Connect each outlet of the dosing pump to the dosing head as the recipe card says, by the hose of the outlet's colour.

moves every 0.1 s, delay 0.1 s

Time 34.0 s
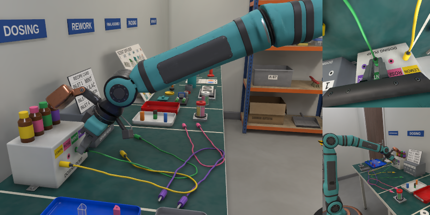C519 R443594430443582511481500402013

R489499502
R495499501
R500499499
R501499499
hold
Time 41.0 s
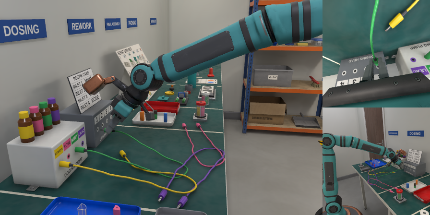C519 R456595468441580512481500402013

R487498502
R484498503499500501500
R484498503
R483499503500500501500
R483498504
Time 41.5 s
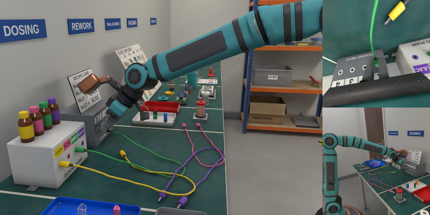C519 R451595468442581511481499402013

R482499504
hold
R488499503
R495499501
R500499500
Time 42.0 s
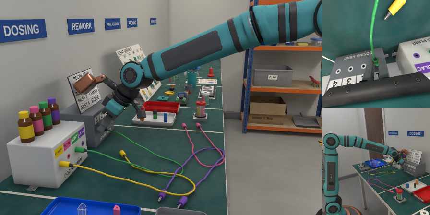C519 R449595469444582511481500402013

R502499500
hold
hold
hold
R501499500500500501521
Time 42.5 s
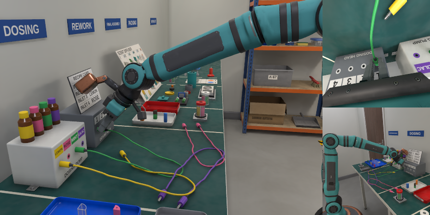C519 R449595469441580511481500402013

hold
R501499500
hold
R502496499500501500500
R507486497500502500500
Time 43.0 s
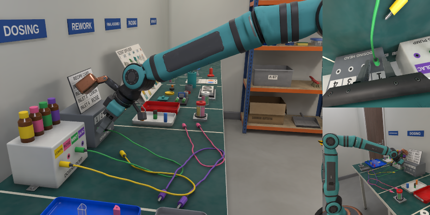C519 R449595469441580511481500402034

R512474494500504500500
R519467488500510500500
R523468482500517500500
R525477477500522500500
R524486475500524500500
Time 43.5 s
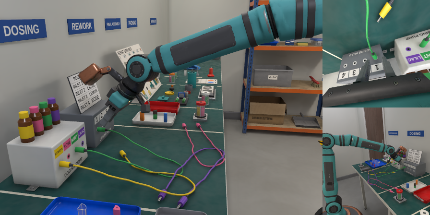C519 R455586465443580518470499405034

R522492475501525500500
R521496475501526500500
R521499475501526501500
R521501476500526501500
R521504476500526501500
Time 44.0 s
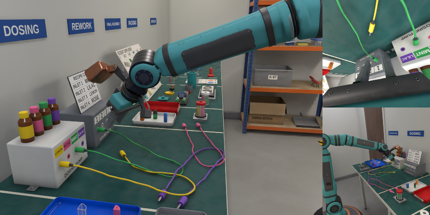C519 R463584455452580536440500420034

R521508476500526500500
R520516477500526500500
R518523478500525500500
R513531485500520500500
R508533492500514500500
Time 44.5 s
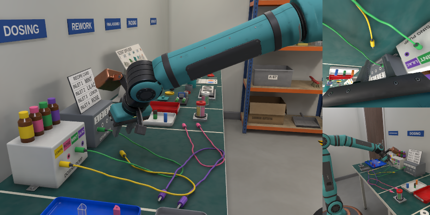C519 R470590447467580550416499445034

R505525498
hold
R502505500
hold
hold
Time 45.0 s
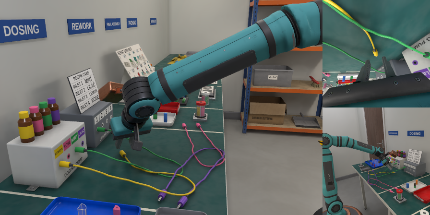C519 R472598446471580553412499453034

hold
R499505502500501500500
R498511505500502499500
R497519507
R496522508501502499500
R497521507
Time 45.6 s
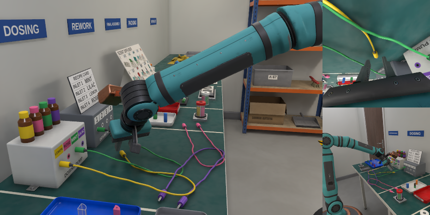C519 R471601447473580553411500455034

R498517506
R500510503
hold
hold
R501499500
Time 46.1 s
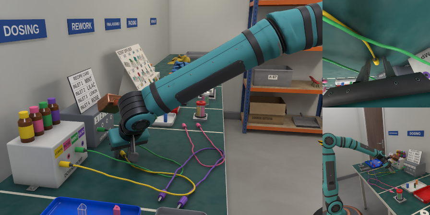C519 R470607449474580554410501456034

hold
hold
R501499500500500500466
hold
hold
hold
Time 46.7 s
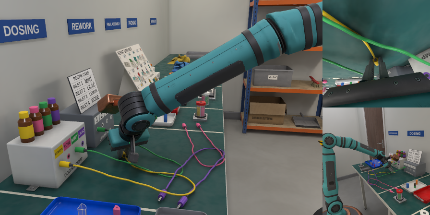C519 R470607449474580554410501455013

R501491500
R501479500500499500500
R499463504500496500500
R497449510500492500500
R493446518500486500500
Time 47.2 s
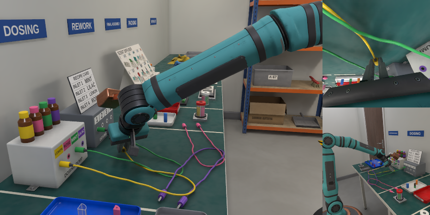C519 R469599450472580553412501453012

R491452525500482501500
R489463529500478501500
R489473529500477501500
R489482528500476501500
R489488527500476501500
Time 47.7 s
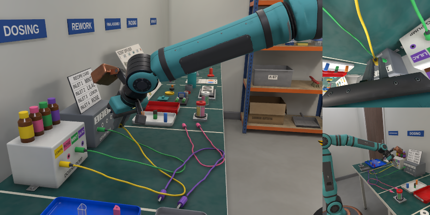C519 R466586459460580544426501433012

R491493527500475501500
R494496529500475501500
R497500532500475501500
R500503537500476501500
R501508541500476501500
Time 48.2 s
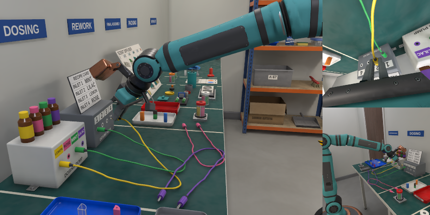C519 R462584471447580528453500412012

R501515545500476501500
R499520541500479501500
R494525532501485500500
R493522520501491500500
R495514510
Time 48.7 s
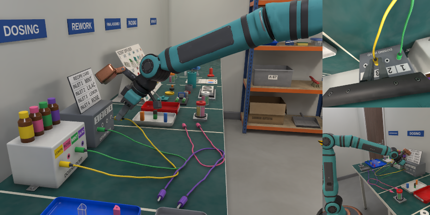C519 R461591486441580513478500402012

R498506504
hold
hold
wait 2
R497499500
R492499501500499500500
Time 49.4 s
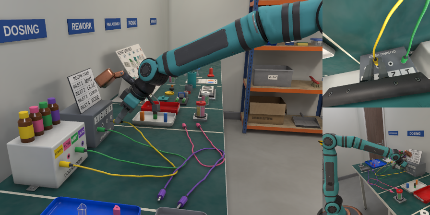C519 R460594488441580512481500402012

R487499502
R485499503
R484498503
R483498503
R483499502
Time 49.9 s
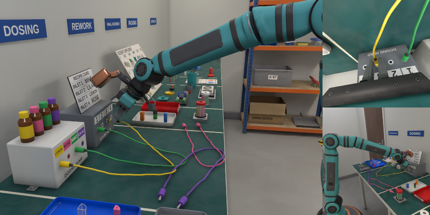C519 R456594489441580511481500402013

R485499502
R486499502500500502500
R490499501
R496499500
R502499499
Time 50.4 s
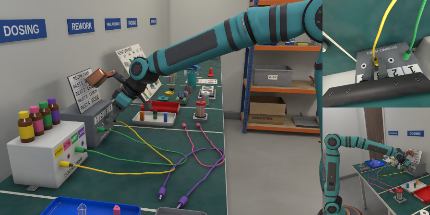C519 R453594489443581511481500402013

R503499499
hold
hold
hold
R501499498500500501521
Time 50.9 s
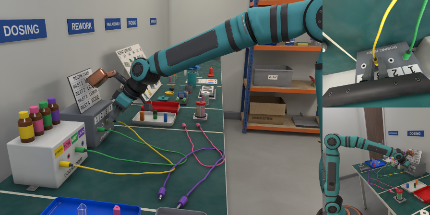C519 R453594489441580511481500402013

hold
hold
R502498500
R503496500
R510486500500502500500
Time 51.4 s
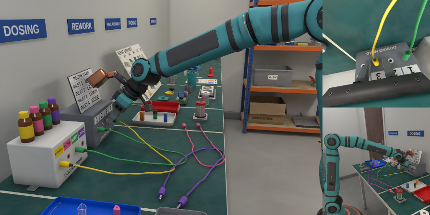C519 R453595489441580511481500402034

R519474500500505500500
R533468502500511500500
R545469505500518500500
R551478508500523500500
R553486510500526500500
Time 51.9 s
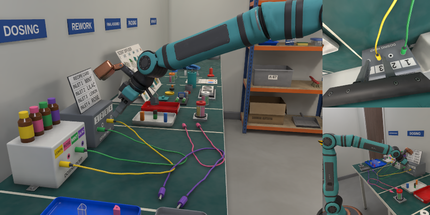C519 R462587490442580516472500404034

R553493510500527500500
R552496510500527500500
R552497510501527500500
R552498511501527500500
R552499511501527499500
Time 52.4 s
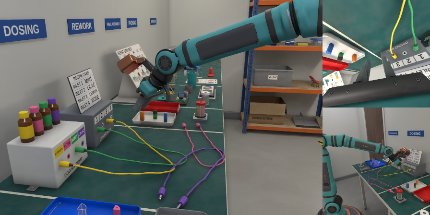C519 R482584494451580535441499420034

R552501511500527499500
R551503511500527499500
R551505511501527500500
R551507511501527500500
R552509510501527500500
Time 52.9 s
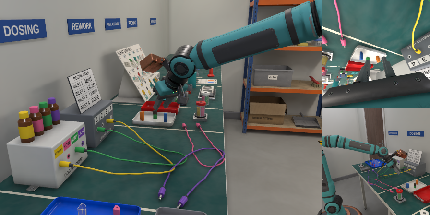C519 R501584498467580550416499446034

R552516511500528499500
R550522512500527499500
R541529513500522499500
R529532512500516499500
R517525508
